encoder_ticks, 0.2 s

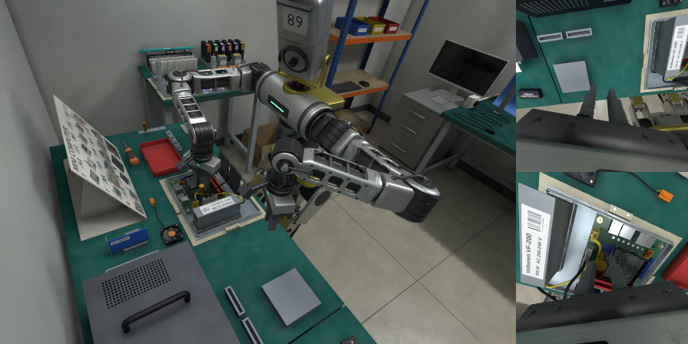R joints 87 13 -93 98 -93 87 50, 388 15 90, 0 0 -100, 57 -82 0, 25. L joints 129 78 -112 121 105 -99 23, 340 330 219, 0 0 -100, -34 -94 0, 21. Torso joints 377. Base. Camera 677 675 777, -47 -60 -64, -84 52 13
3043,2194,989,3162,992,3038,2620,25,3511,2932,772,3423,3241,920,2309,21,377,0,0,2048

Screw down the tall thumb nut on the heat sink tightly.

3047,2194,985,3163,993,3035,2312,25,3511,2932,772,3423,3241,920,2309,21,377,0,0,2048
